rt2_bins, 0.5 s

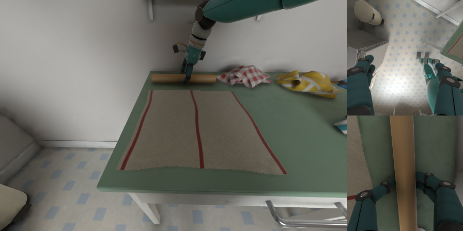R 669 -247 824, 26 14 -96, 92 -35 20, 37, tips 0 -26 144, 12 28 146, -12 28 146. L 401 441 1219, 0 0 -100, 1 -100 0, 126, tips 0 75 145, 12 -74 147, -12 -74 147. Base. Head -19 41. Camera 188 -27 1052, 71 -24 -66, -32 -95 0

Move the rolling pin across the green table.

0 124 129 133 128 128 128 213 128 132 127 128 124 127 128 124 127 128 128 128 128 128 128 0 128 128 128 128 128 128 128 128 128 128 128 128 128 128
